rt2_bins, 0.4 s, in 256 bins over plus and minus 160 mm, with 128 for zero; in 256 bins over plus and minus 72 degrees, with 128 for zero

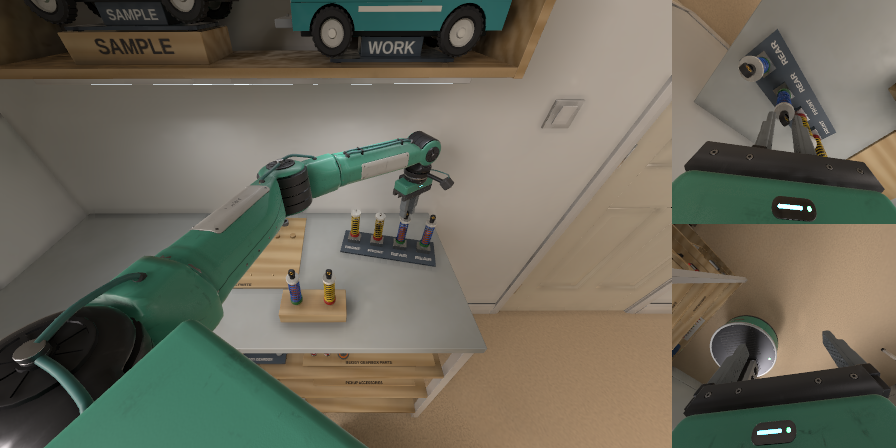R 413 -429 145, 0 0 -100, 0 -100 0, 110. L 771 166 165, -1 0 -100, -90 43 1, 25. Base. Head 31 41. Camera 128 41 659, 64 38 -66, 51 -86 0

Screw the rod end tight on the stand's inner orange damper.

0 128 128 128 128 128 128 0 128 127 128 128 128 184 255 128 128 128 128 128
